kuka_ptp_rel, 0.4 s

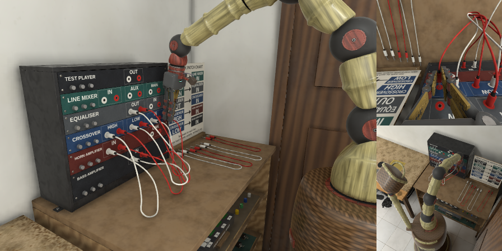R joints 23 20 16 83 0 50 -2, 657 -264 221, 18 -7 -98, 36 93 -1, 12. Torso joints 138. Base. Camera 396 724 461, 18 -95 -27, -98 -18 0

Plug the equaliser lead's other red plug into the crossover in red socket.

PTP_REL {A1 0.00, A2 0.05, A3 -0.01, A4 -0.07, A5 0.00, A6 0.01, A7 0.00}
GRIP(0.3)
